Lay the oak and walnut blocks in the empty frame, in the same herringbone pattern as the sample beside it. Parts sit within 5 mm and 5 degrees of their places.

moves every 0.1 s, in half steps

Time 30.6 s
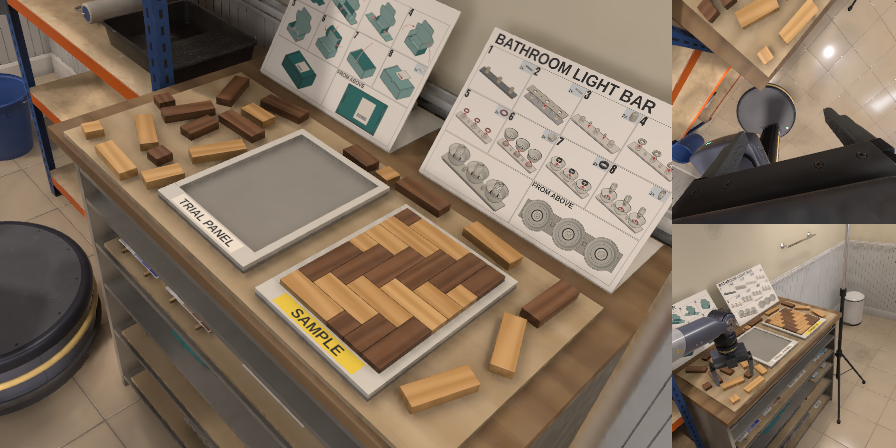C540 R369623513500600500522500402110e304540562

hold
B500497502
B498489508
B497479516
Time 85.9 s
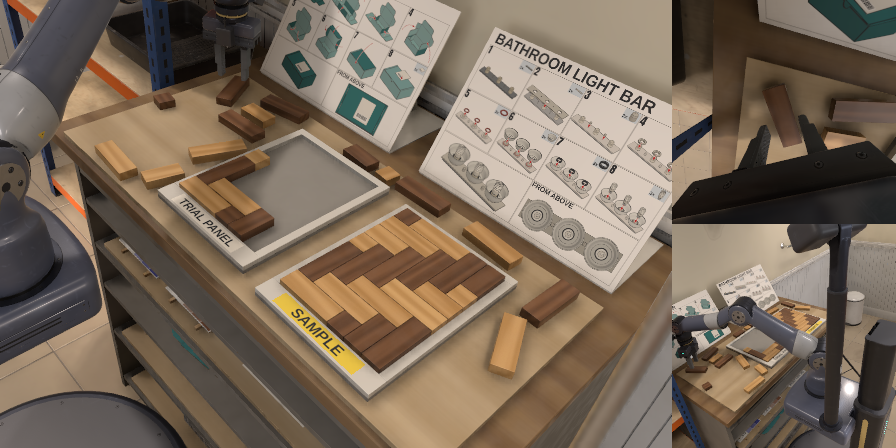C540 R458670573500600499596500473043e425586498

R500542498
R501538496
R499520496
hold
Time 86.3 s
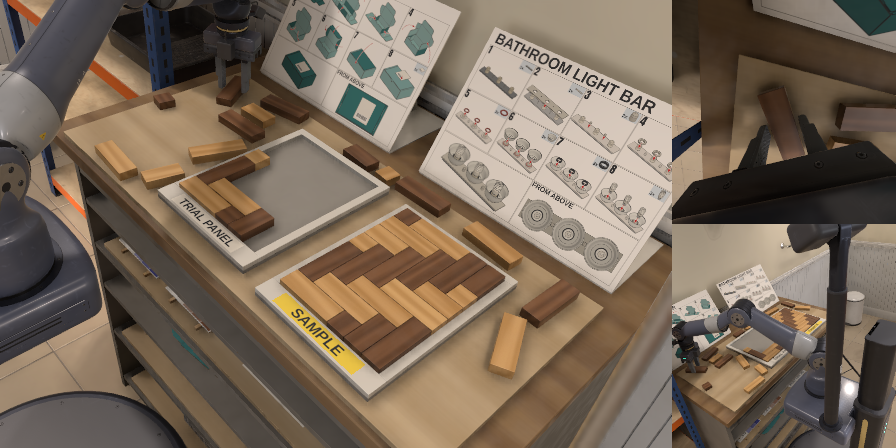C540 R458677572500600499596500473043e425589499

hold
R500498498500500500460
R500498498500500500460
R500498498500500500462
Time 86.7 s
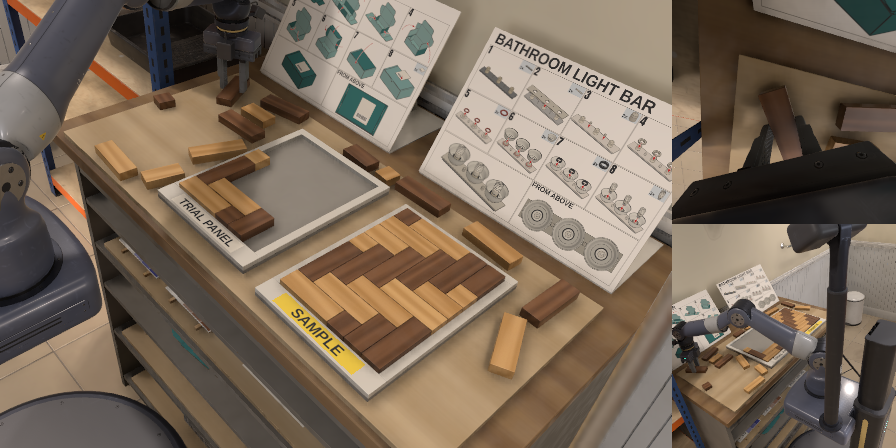C540 R458677572500600499596500473034e425589499

hold
hold
hold
R500482498
R501464496
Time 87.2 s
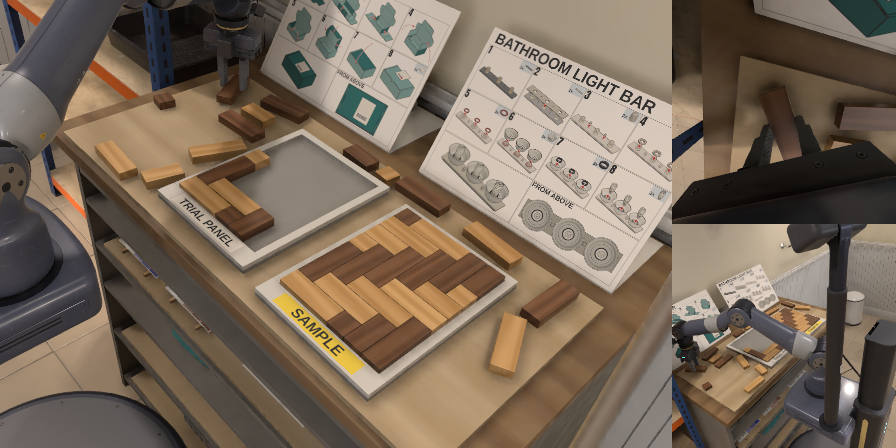C540 R458676573500600499596500473034e425589499

R501452488
R504448474500504500500
R513456448501510502500
R522468421501516504500
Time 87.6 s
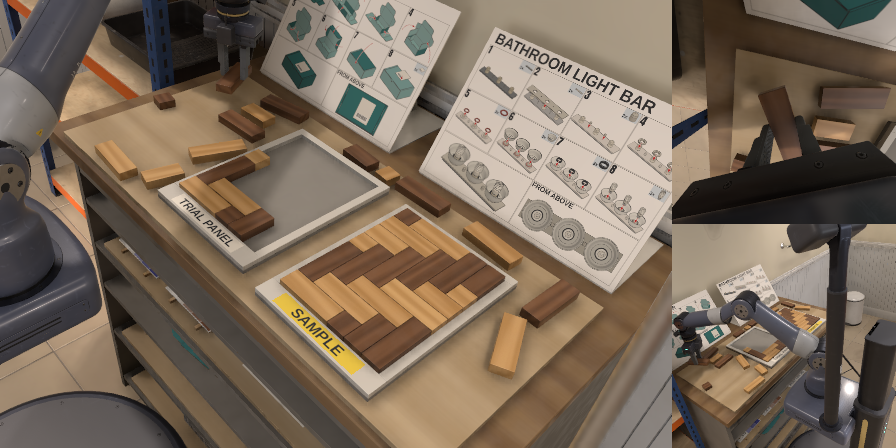C540 R460666565499600500595501469034e425580494

R529482394501520504500
R532492380501522504500
R534496374503524505500
R534498374503524505500
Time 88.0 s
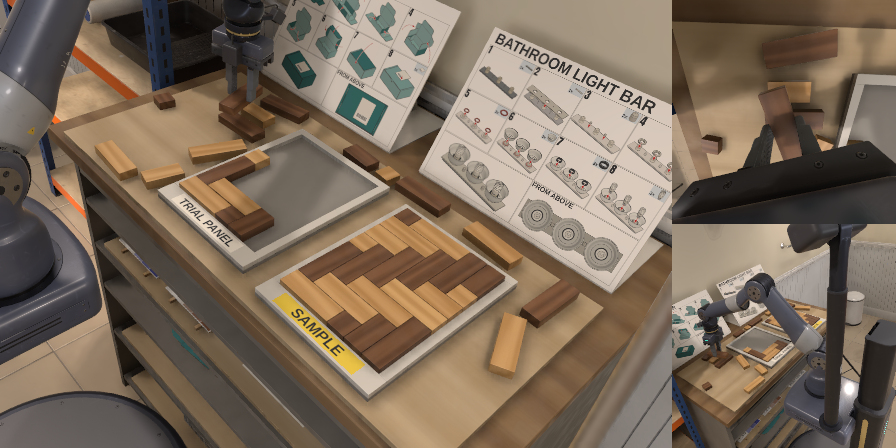C540 R467664540496600502588505453034e427565478

R534498374501524504500
R534498373501524504500
R532498372503524505500
R531500376503524505500
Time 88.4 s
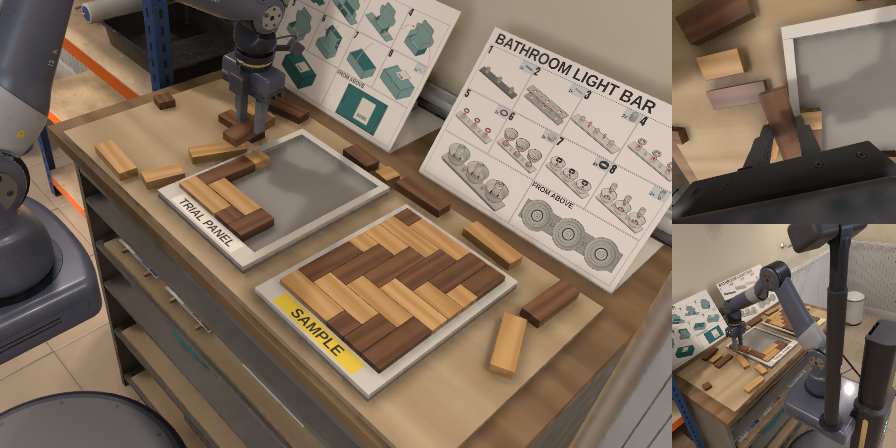C540 R474664513493600506578509438034e428556462

R530506388501522502500
R526514404501518502500
R518514428501512502500
R511508455500508500500
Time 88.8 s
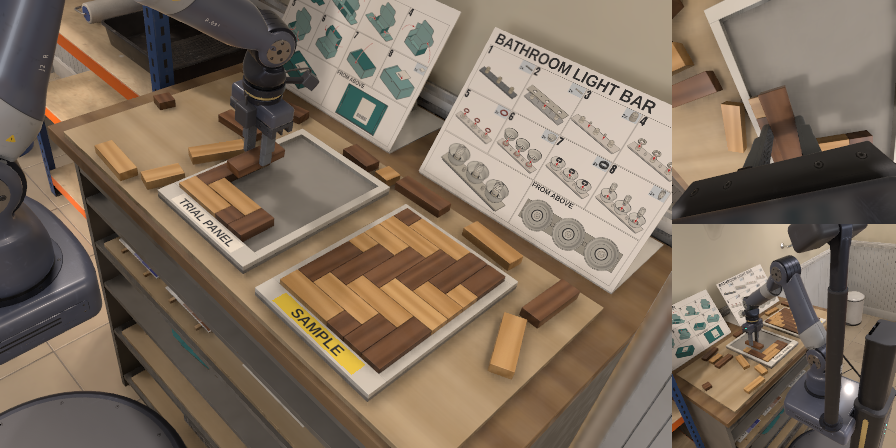C540 R479666494492599508570512429034e430553452

R505504479
hold
hold
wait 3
R498500501
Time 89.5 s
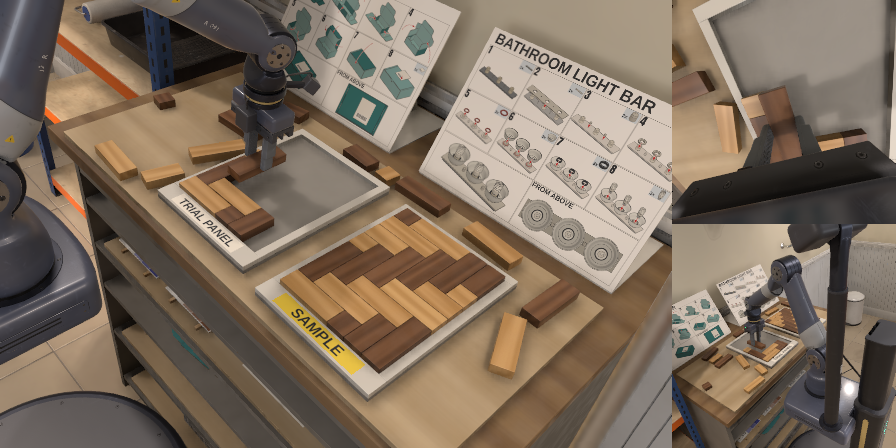C540 R479667493492599508569511429034e430553451

hold
hold
hold
R499510498501502502500
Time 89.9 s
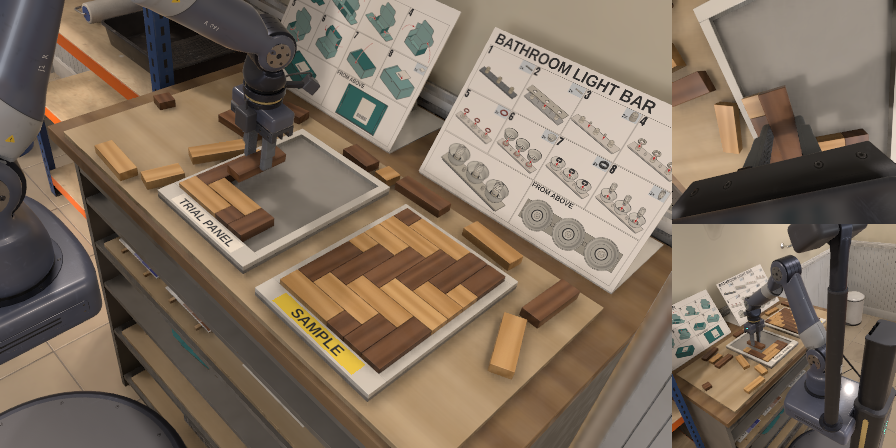C540 R479667493492599508569511429034e430553452

R496520499
R496524499501500502500
R496522499
R496518499
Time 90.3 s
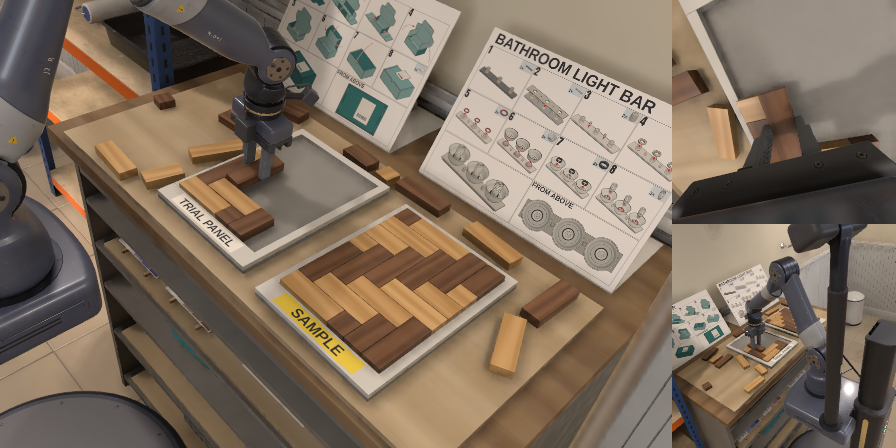C540 R478672493490599508569513428034e433554453

R494514499
hold
hold
hold
R500500498500500500510
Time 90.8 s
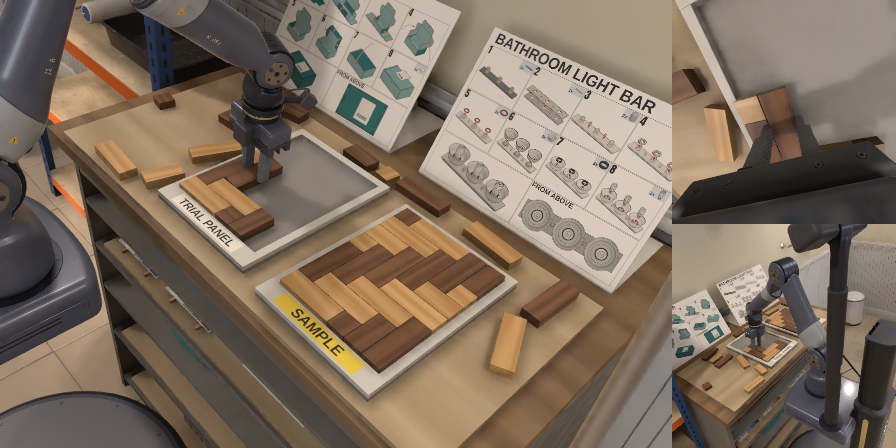C540 R478674493491599509569513428034e434555454

R500500498500500500508
R498500500
hold
R498490500
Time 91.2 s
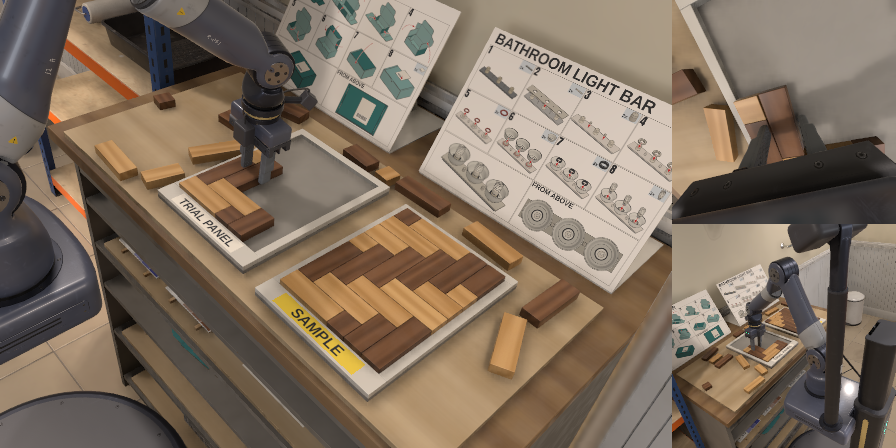C540 R478674493491599509569513428042e434555454

R498476500
R500466502500500500536
R500462508
R499470529499500498500
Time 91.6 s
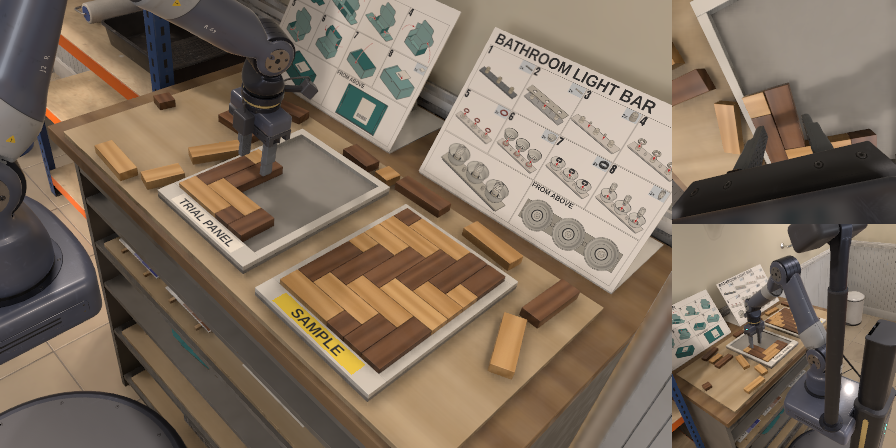C540 R478668494490599509568513428056e431553452

R495486554497498497500
R493498577497498497500
R492500591495498495500
R492500599495496495500
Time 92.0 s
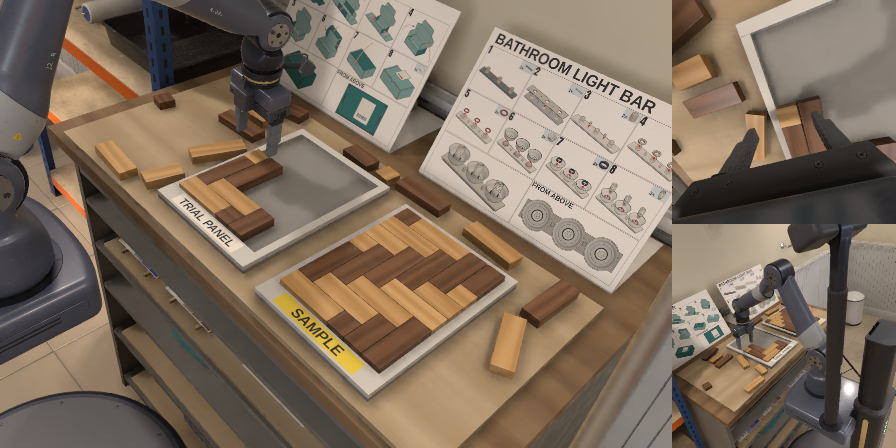C540 R477666510493600505570508429078e430556460

R490500605497496495500
R491502601497498495500
R491504601495498495500
R492508597495498495500
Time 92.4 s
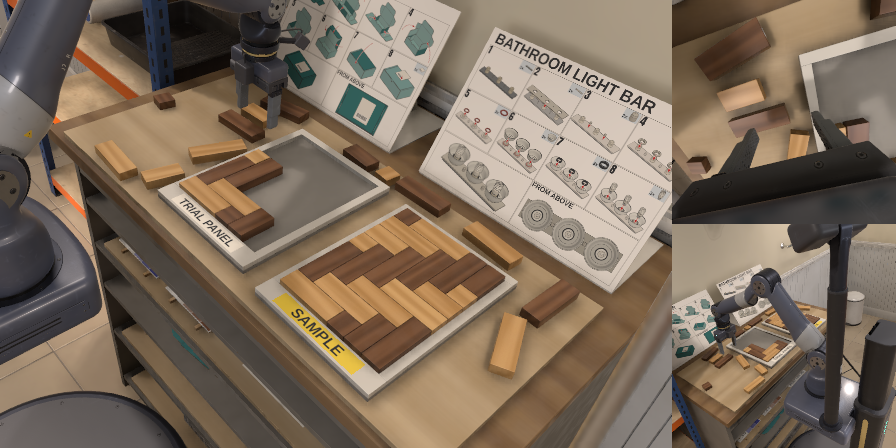C540 R475667532497600501572503430078e431564474

R492514589497498495500
R493514568
R497512545500498498500
R498506522500498498500
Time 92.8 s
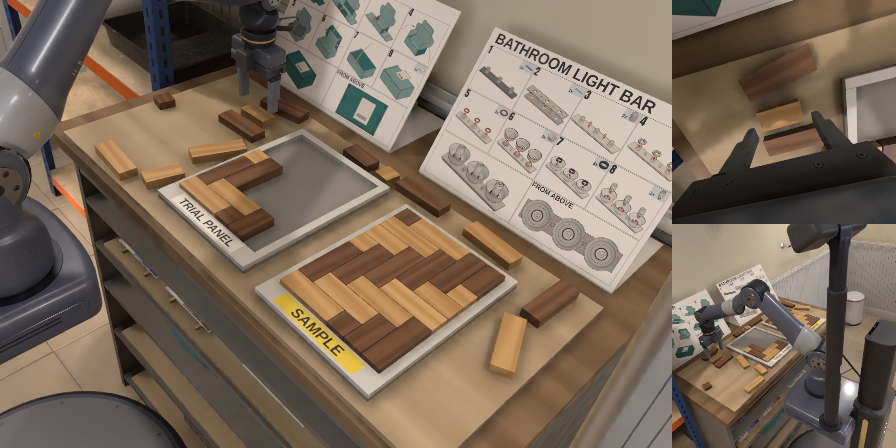C540 R474670548499600499573500431078e432573484

hold
hold
hold
R500498498
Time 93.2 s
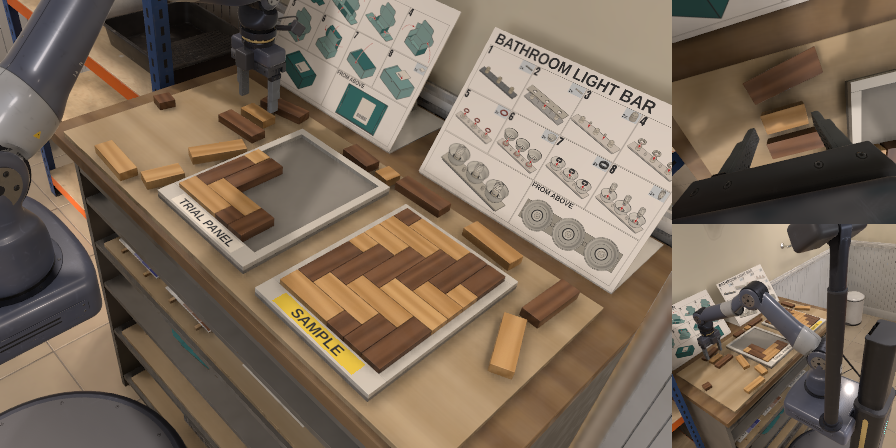C540 R473670549500600499573499432078e432574485

R500502498
R501520496
R501536496
R501536496
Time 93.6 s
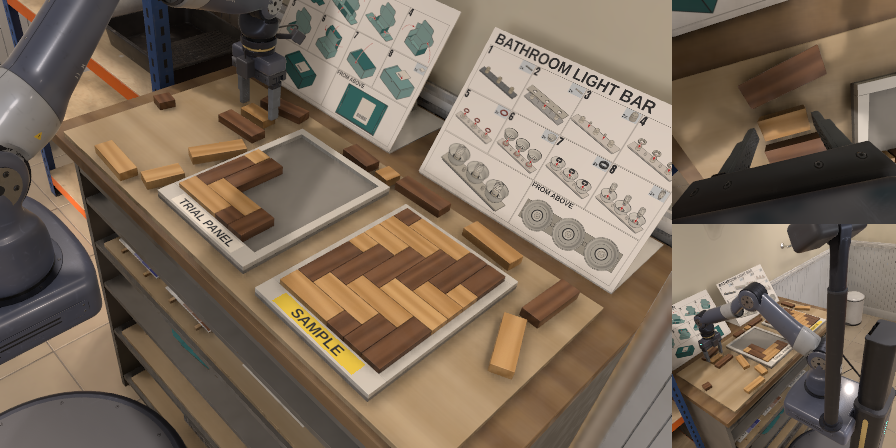C540 R474676549500600499573499432078e432576486

R500522498
hold
hold
R499498498500500500460
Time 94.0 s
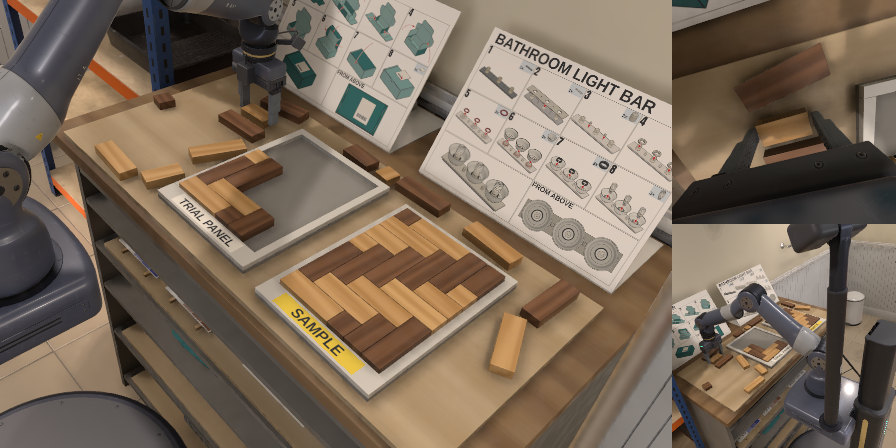C540 R474678549500600499573499432078e433577487

R499498498500500500460
R500498498502500500460
R500498498502500500460
R499498498500500500490
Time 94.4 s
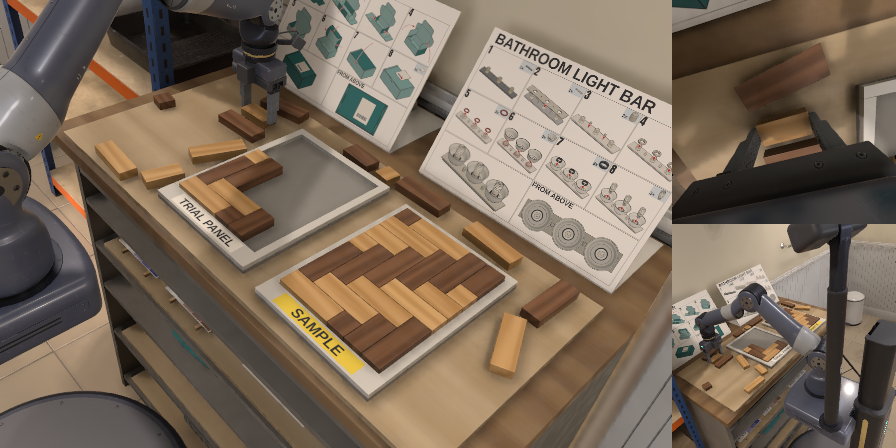C540 R474678549500600499573500431069e433577487

R499500498500500500490
R500498498500500500490
hold
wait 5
R499498496
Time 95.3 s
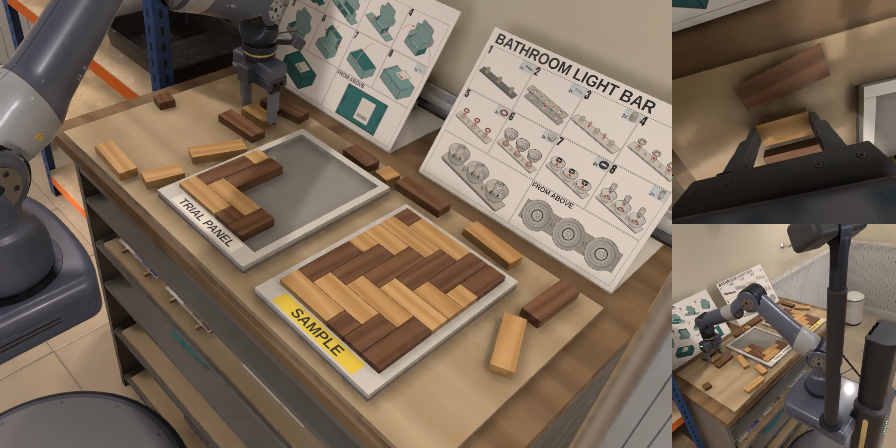C540 R474678549500600499573500431069e433577487

hold
hold
hold
R499482498
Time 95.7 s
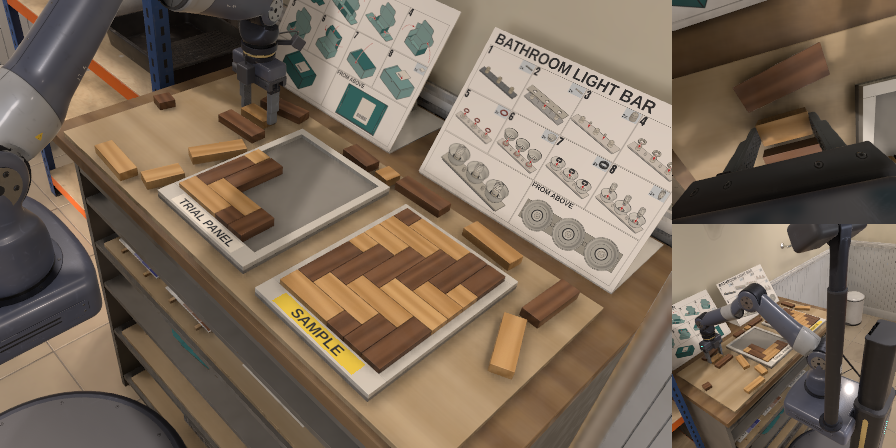C540 R474677549500600499573500431069e433577487

R499466496
R502450492
R507448481
R514454460500502500500
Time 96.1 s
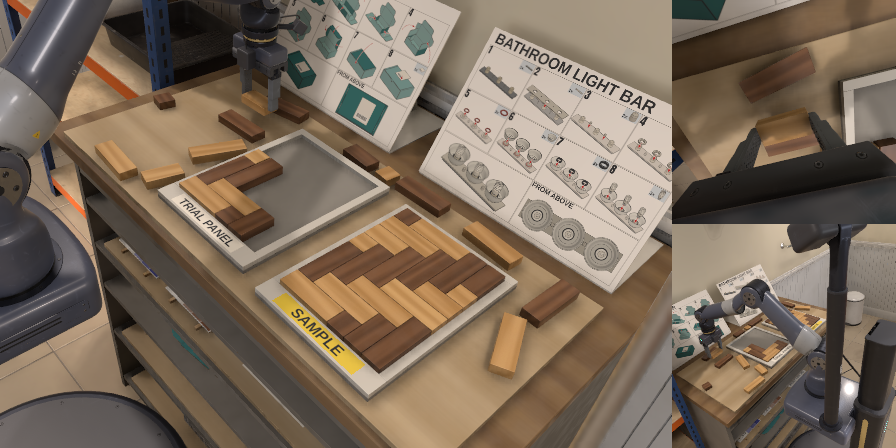C540 R474669547500600499573500431069e432573483

R522462437
R528478421500504500500
R533494409
R534504405500504500500
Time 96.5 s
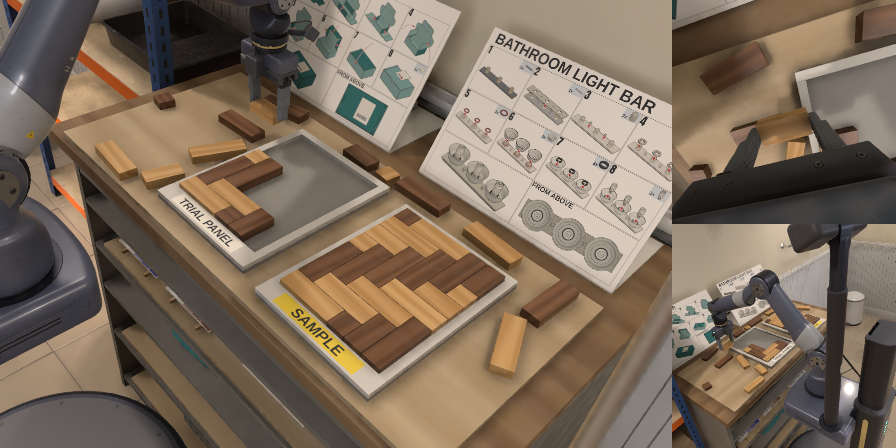C540 R481664529500600500571500430069e433565473

R534510405
R530514413500504500500
R527516424
R520512447498502500500
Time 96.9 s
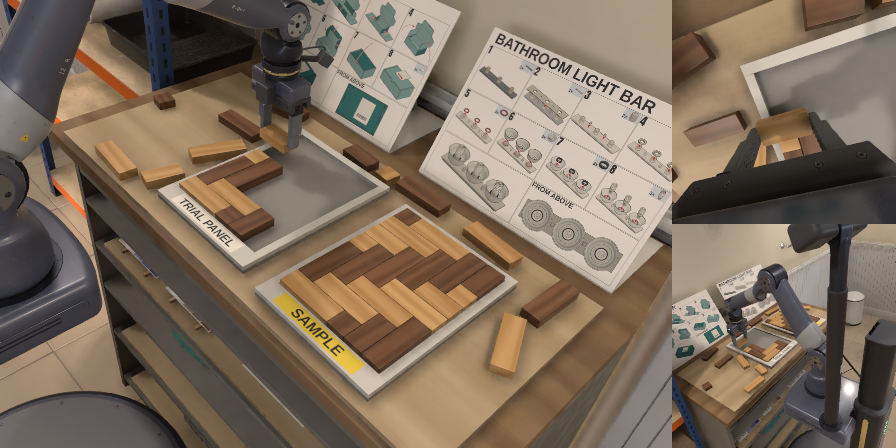C540 R488667512499600500569500428069e435561465

R511508466
R504504483
hold
hold
hold
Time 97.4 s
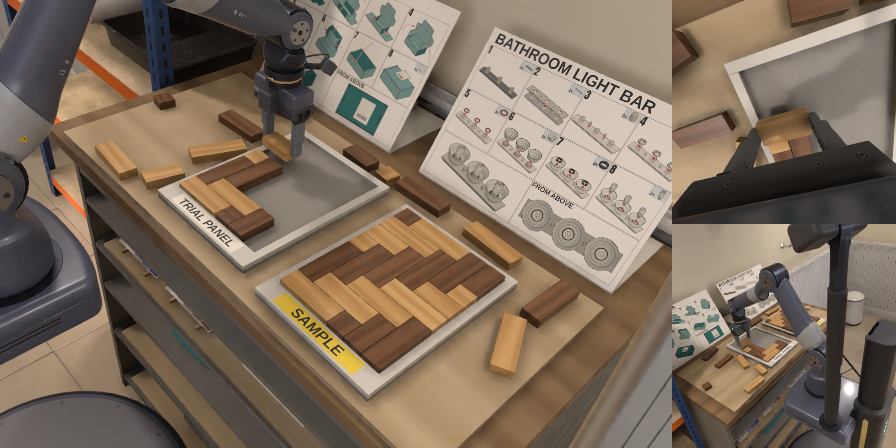C540 R489668509500600499569500428069e436560463

hold
R498510500
R496522501
R494526500
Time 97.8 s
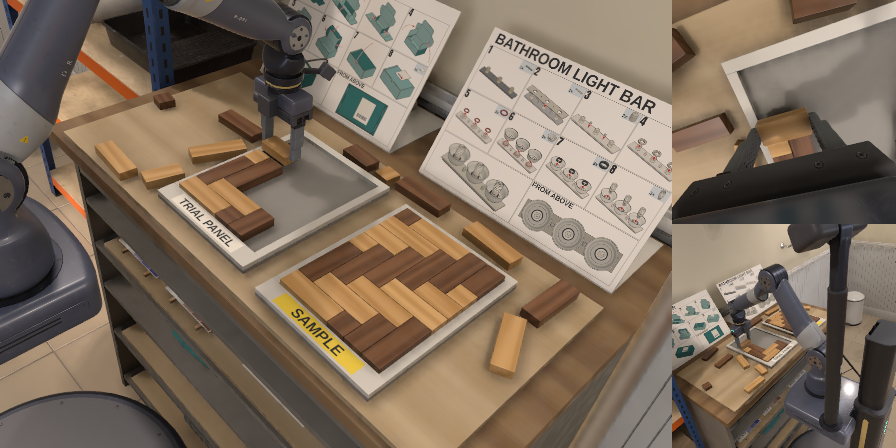C540 R488671509499600499569500428069e437561464

R494522499
R495516497
R496512499
R498506500
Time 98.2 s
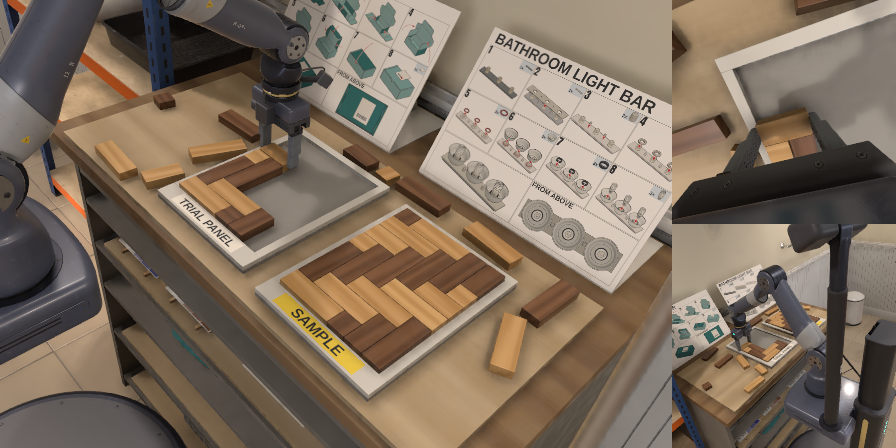C540 R487675509500600499569500428069e438563465

hold
hold
R499500498502500500510
R499500498502500500508
hold
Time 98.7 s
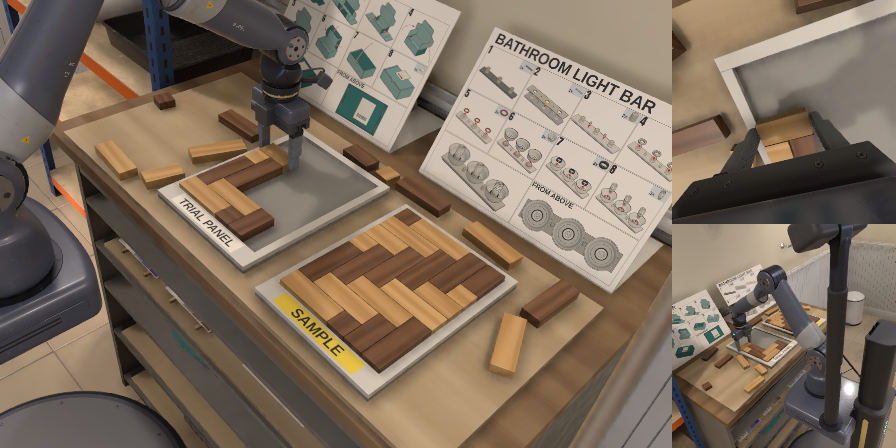C540 R487675509499600500569500428077e438563465

hold
R499490498
R499474498
R494462500500502500465
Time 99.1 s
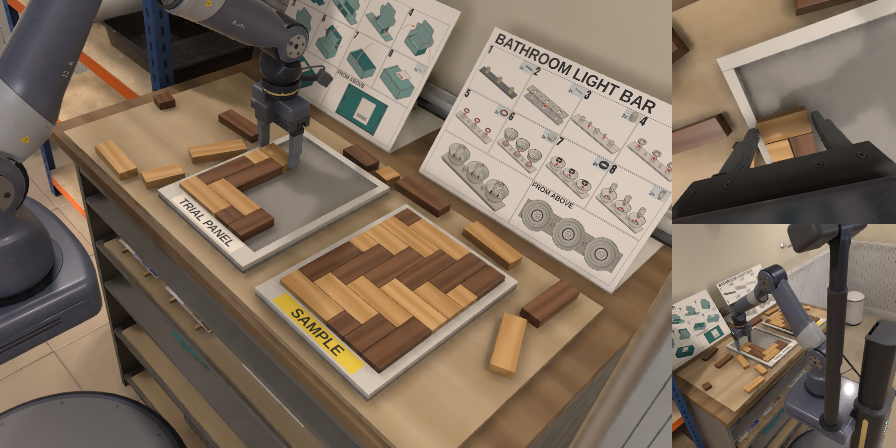C540 R487673509499600500569500428077e437562464

R485454500500504500500
R462462505500514500500
R428480509500526500500
R404500513500532500500
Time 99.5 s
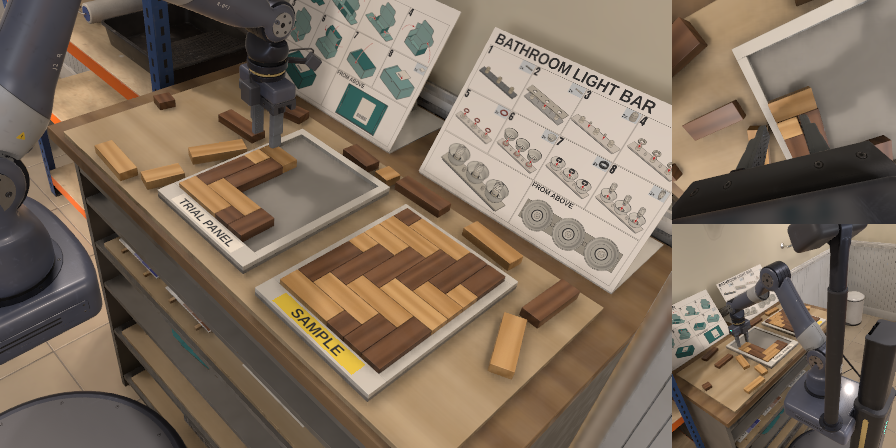C540 R481666510499600500563500423046e430557462

R395510515500534500500
R408514512500532500500
R436512507500522500500
R464508503501512502500
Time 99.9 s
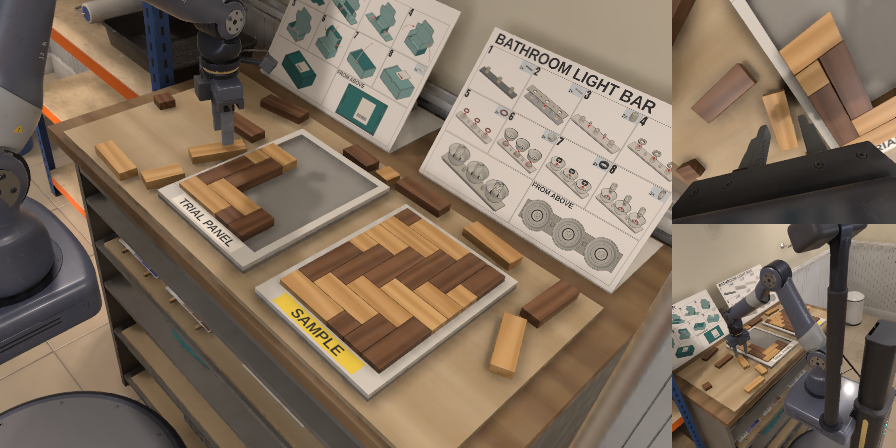C540 R461668513500600499543499410042e421553463

R487502501
R498500500500502500500
hold
hold
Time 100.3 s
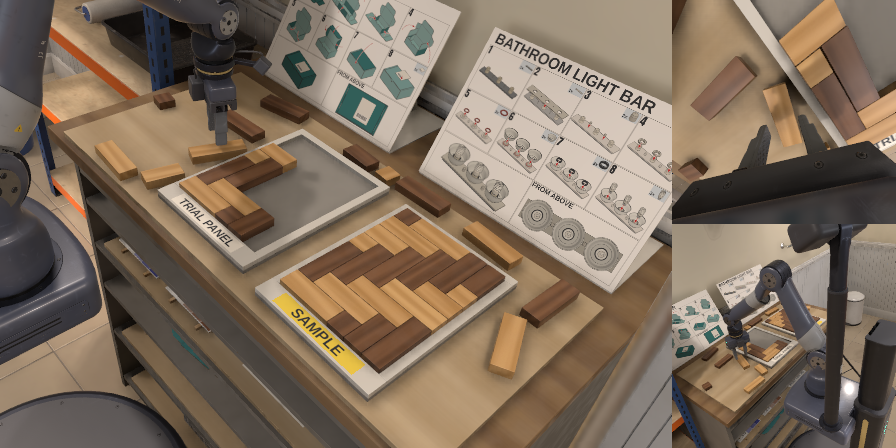C540 R458669514500600499540500408042e420553463

hold
hold
R500522498
R500544498
R500538498
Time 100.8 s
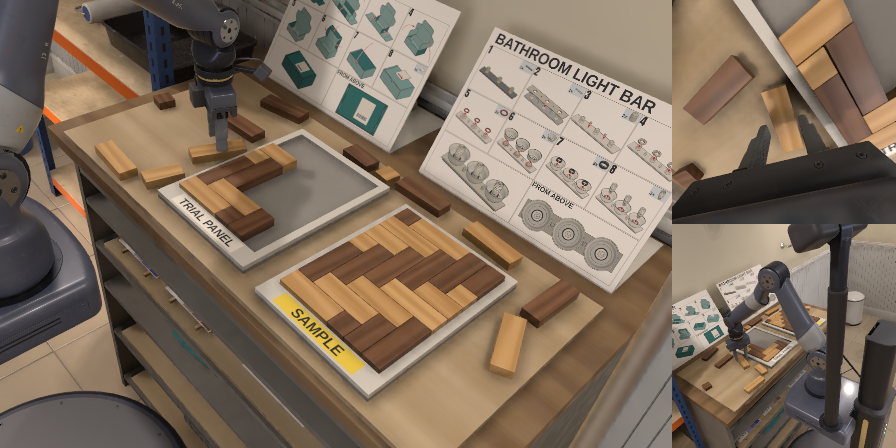C540 R458674514500600499540499408042e422555465

R500518498
hold
hold
R500498498500500500460
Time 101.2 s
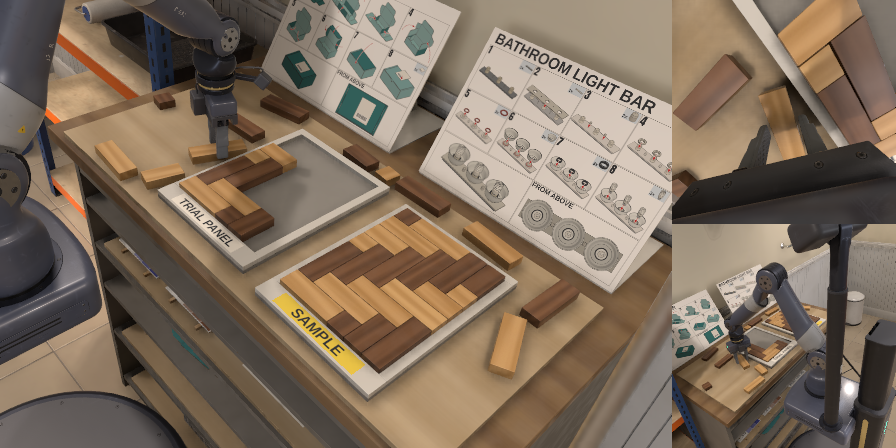C540 R458676514500600499540500408042e423556466

R500498498500500500460
R499500498500500500463
R499500498
hold
hold
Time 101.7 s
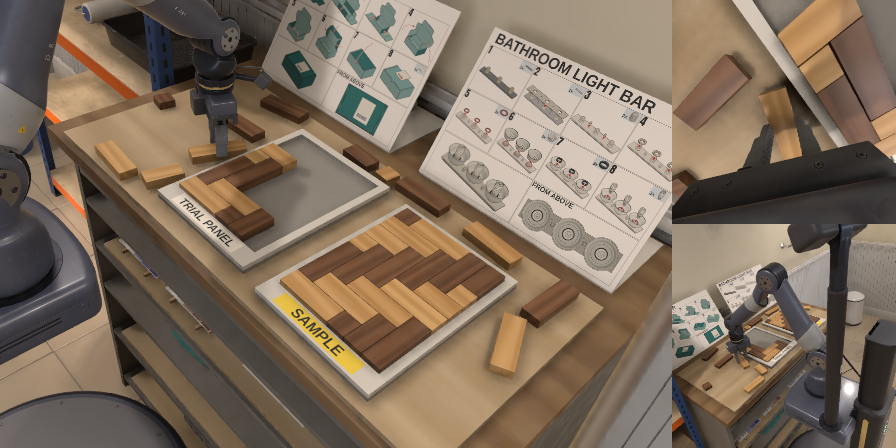C540 R458676514500600499540499408034e423556466

R500484498
R500466498
R504452493500504500500
R508450485500512500500
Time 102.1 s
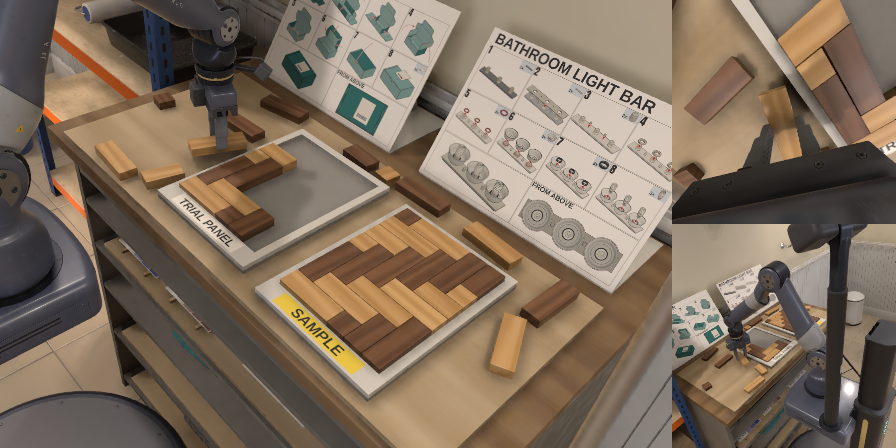C540 R459672514500600499540499408034e421553463

R520456470498526500500
R533470453498540500500
R542486438496552499500
R549496430494562500500
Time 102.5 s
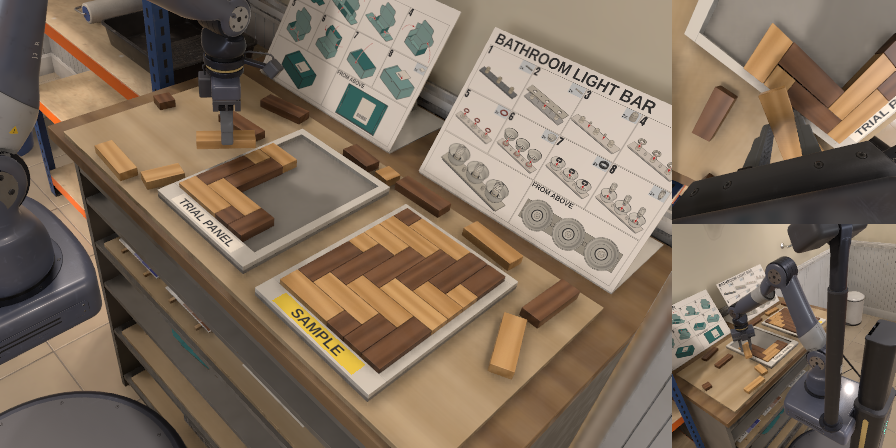C540 R465664504500600498512498401034e421550457

R550498426494566500500
R550498424496566501500
R550500426496564499500
R549502428496562501500
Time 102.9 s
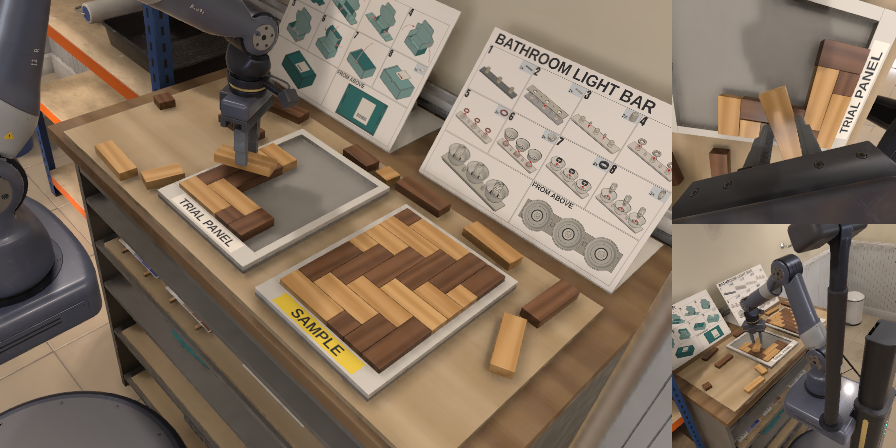C540 R476664488497600495463494407034e426550451

R546506433496558501500
R539512442496552501500
R527514457496536501500
R517510473498522501500
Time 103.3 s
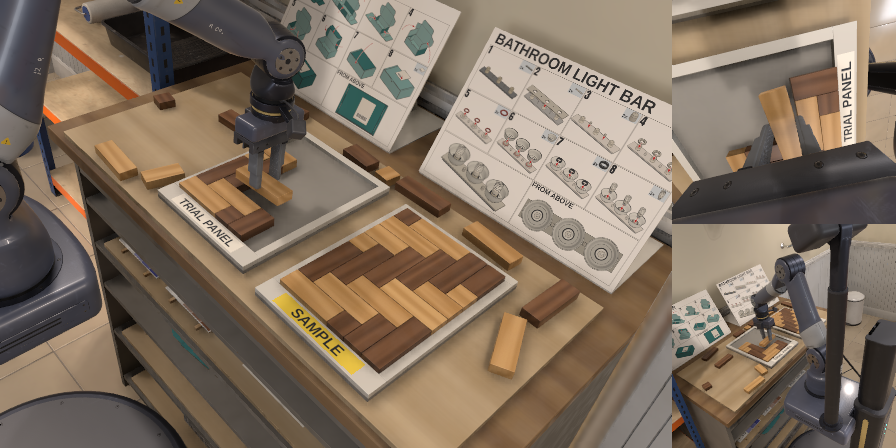C540 R484666476493600494432491427034e432552447

R507504487500510500500
hold
R498498500500500500500
R498498500
R498500500
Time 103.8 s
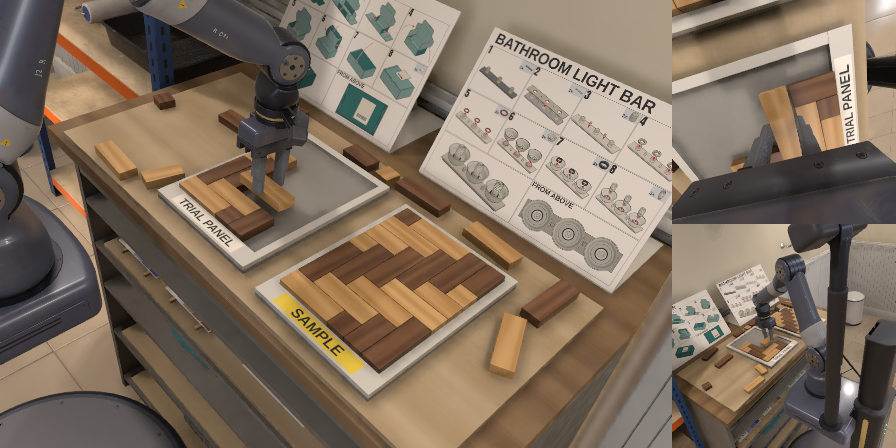C540 R485667475493600494429490431034e433552447

R496510499
R494518500
R494522500
R496522499
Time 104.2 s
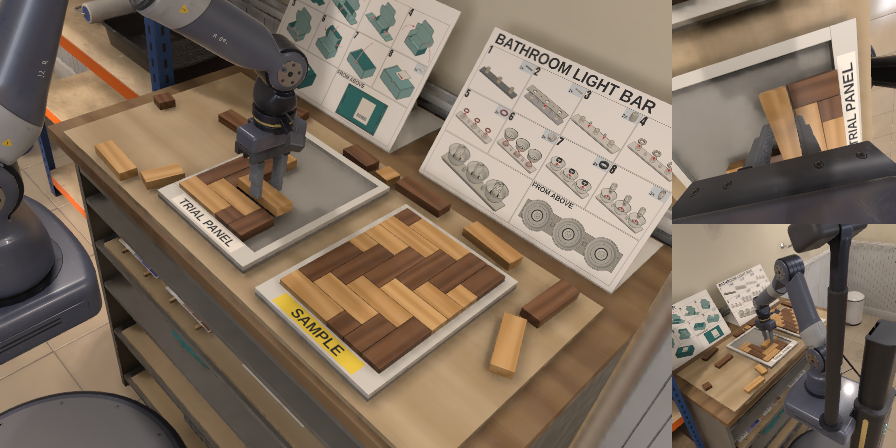C540 R485670475493600494429490431034e434553448

R496518499
R494512499
R496506499
hold
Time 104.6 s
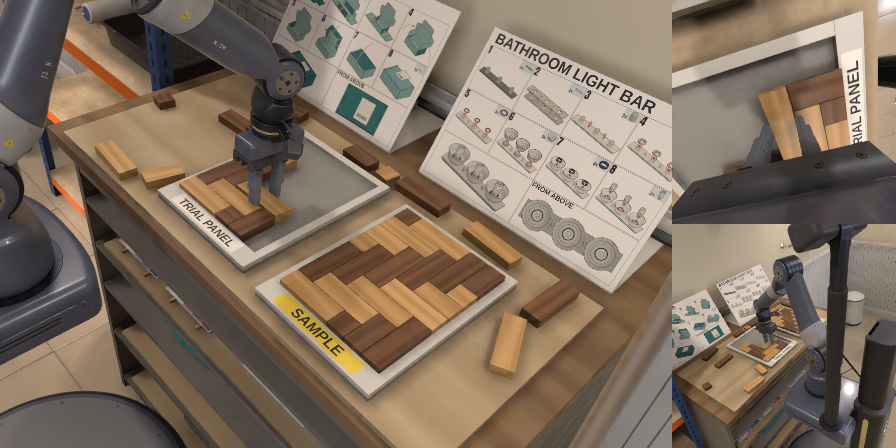C540 R484673475493600494429491431034e435554449

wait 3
R498500500
R498500501
hold
hold
R498500501500500500510
R498500501500502500509
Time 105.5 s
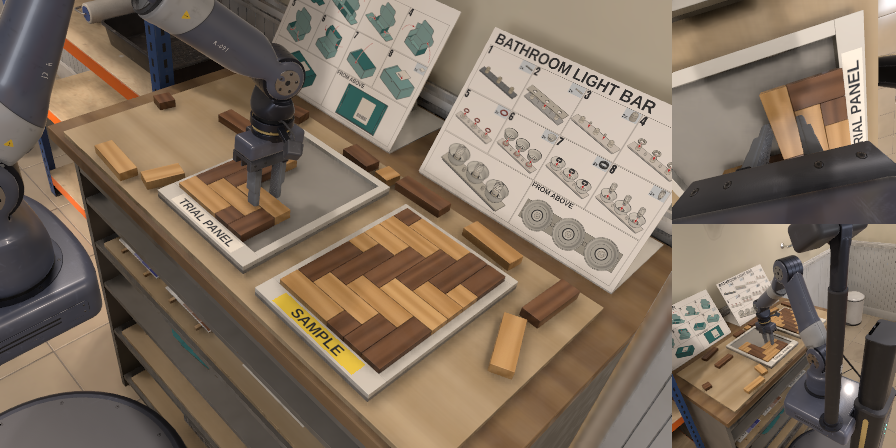C540 R484673475493600493428490431041e435554449

hold
R500500498500500500500
R500492498
R500476498
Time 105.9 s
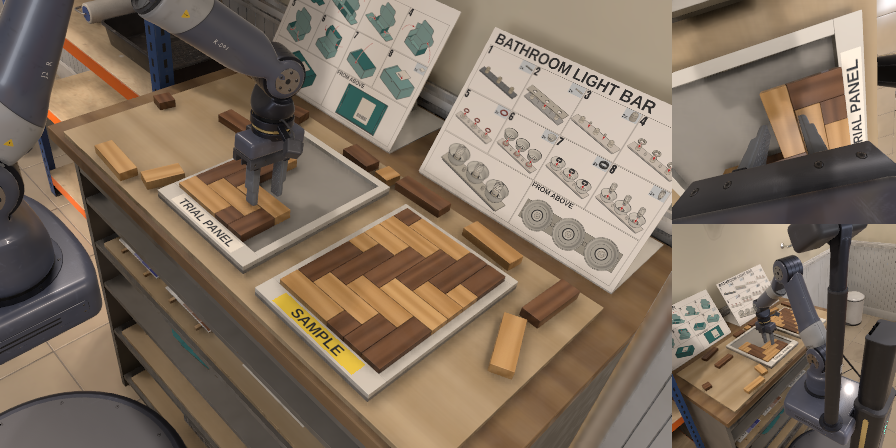C540 R484673475493600493428490431043e435554449

R499466504
R499464512
R499472535500498500500
R502486566500494498500
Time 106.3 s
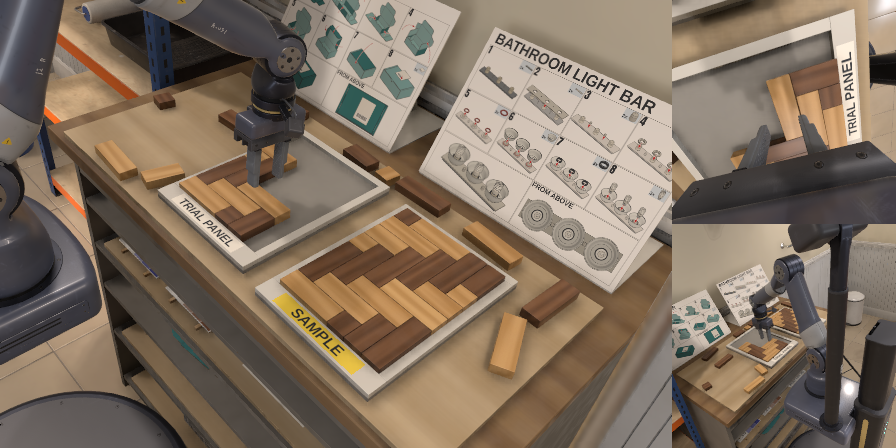C540 R484666481493600493429491430043e432552449

R503498596502492499500
R504500614502492499500
R504500623503492497500
R503500627505492497500
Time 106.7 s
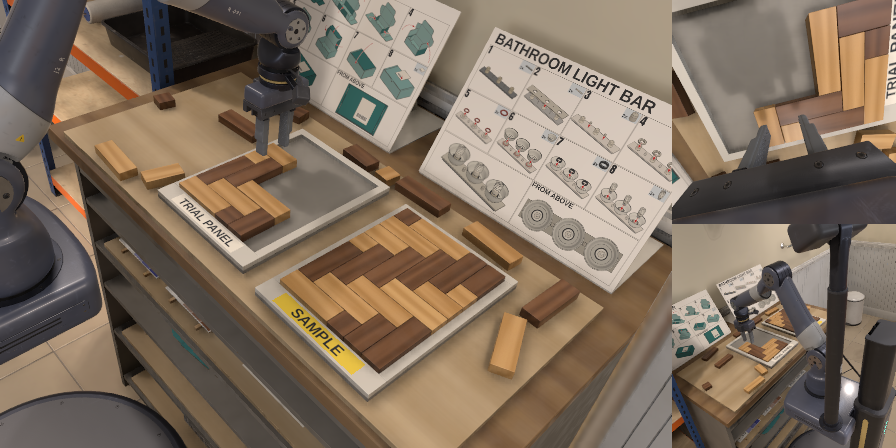C540 R485666506496600494433493426043e434558460

R503498627504492499500
R505498627505490497500
R505500627505490497500
R503500627505492497500
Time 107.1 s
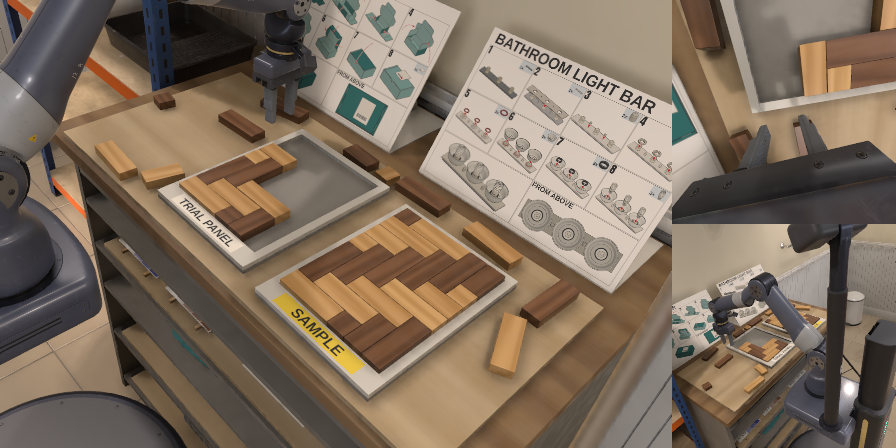C540 R486666534497600496438496421043e437569475

R503504620505492497500
R504510606503492497500
R504514583502494499500
R502512556502496499500
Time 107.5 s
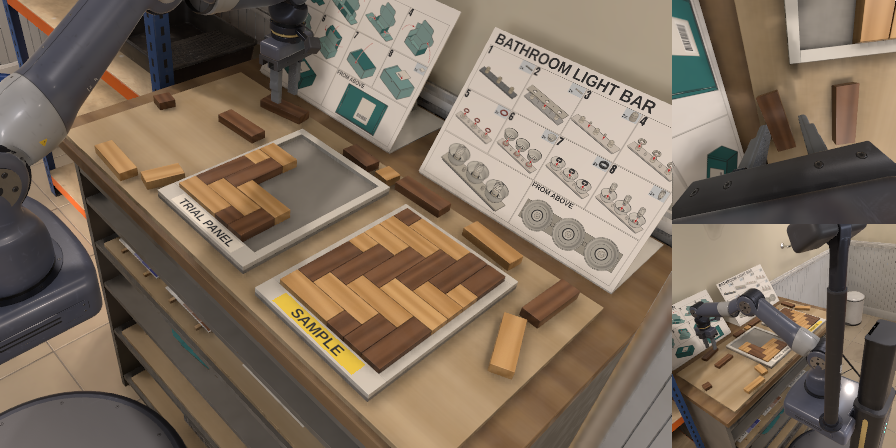C540 R487669555499600498442497418043e439585489

R501504529
R501500511
R502498500502500500500
hold
